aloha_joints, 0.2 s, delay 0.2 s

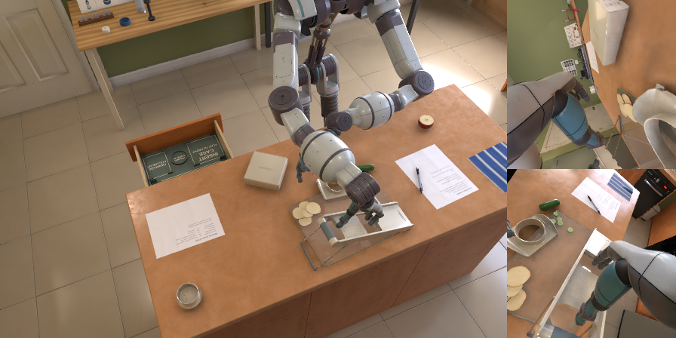R joints 91 33 -72 44 91 -89 -78, 859 -385 323, -2 -36 -93, 6 93 -36, 117, tips 21 -11 153, 30 126 154, 6 126 155. L joints 69 4 -82 96 16 -35 -32, 614 -414 312, 84 -38 -38, 41 91 0, 58, tips 21 -5 153, 21 -111 154, 8 -54 93. Torso joints 549. Base. Camera 1433 -999 1681, -56 23 -79, 43 90 -5
[1.203, 0.069, -1.425, 1.670, 0.277, -0.604, -0.558, 0.49, 0.021, -0.005, 0.153, 0.021, -0.111, 0.154, 0.008, -0.054, 0.093, 1.590, 0.583, -1.250, 0.760, 1.580, -1.549, -1.360, 0.98, 0.021, -0.011, 0.153, 0.030, 0.126, 0.154, 0.006, 0.126, 0.155, 0.549, 0.000, 0.000, 0.000]

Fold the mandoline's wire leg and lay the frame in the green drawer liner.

[1.204, 0.069, -1.425, 1.669, 0.280, -0.601, -0.558, 0.49, 0.022, -0.005, 0.153, 0.021, -0.112, 0.154, 0.008, -0.054, 0.093, 1.561, 0.576, -1.245, 0.725, 1.567, -1.524, -1.393, 0.99, 0.021, -0.011, 0.153, 0.030, 0.127, 0.155, 0.006, 0.127, 0.155, 0.549, 0.000, 0.000, 0.000]
